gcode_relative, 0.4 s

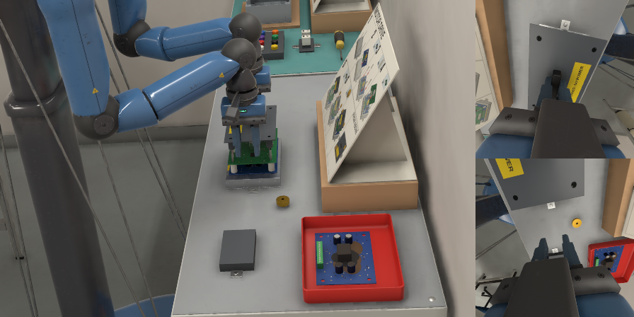R 359 -54 142, 0 0 -100, 100 4 0, 31. L 359 109 141, 0 0 -100, -100 -4 0, 15. Base. Camera 568 -1592 987, -13 86 -49, 99 10 -9

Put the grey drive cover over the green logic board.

T2 G91 G1 X0.4 Y0.2 Z-12.7 A0.0 B0.0 C0.0 S0.0
